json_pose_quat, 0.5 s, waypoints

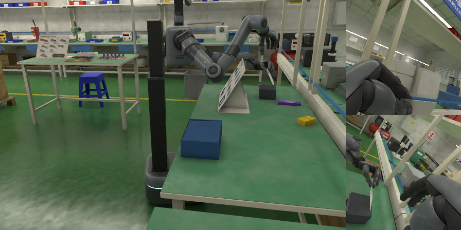R 557 -253 1147, 16 18 -97, 69 68 24, 75, tips 16 1 124, 28 92 125, 6 92 125, -17 92 121. L 664 -10 973, -7 -95 -31, -81 23 -53, 0, tips 17 -41 124, 24 -53 125, 6 -54 124, -13 -51 121. Base. Camera -30 -2024 1413, 1 94 -35, 100 -2 -2
{"right": {"position": [0.557, -0.253, 1.147], "rotation": [0.040, 0.380, 0.917, 0.115], "gripper": 0.075, "thumb": [0.016, 0.001, 0.124], "index": [0.028, 0.092, 0.125], "middle": [0.006, 0.092, 0.125], "ring": [-0.017, 0.092, 0.121]}, "left": {"position": [0.664, -0.010, 0.973], "rotation": [0.293, 0.354, -0.729, 0.507], "gripper": 0.000, "thumb": [0.017, -0.041, 0.124], "index": [0.024, -0.053, 0.125], "middle": [0.006, -0.054, 0.124], "ring": [-0.013, -0.051, 0.121]}, "base": [0.000, 0.000, 0.000]}

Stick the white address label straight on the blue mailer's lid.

{"right": {"position": [0.557, -0.252, 1.147], "rotation": [0.039, 0.379, 0.918, 0.115], "gripper": 0.074, "middle": [0.006, 0.093, 0.125], "ring": [-0.016, 0.092, 0.121]}, "left": {"position": [0.660, -0.004, 1.004], "rotation": [0.290, 0.352, -0.730, 0.509], "thumb": [0.019, -0.053, 0.119], "index": [0.023, -0.042, 0.121], "middle": [0.006, -0.053, 0.123], "ring": [-0.013, -0.050, 0.120]}}
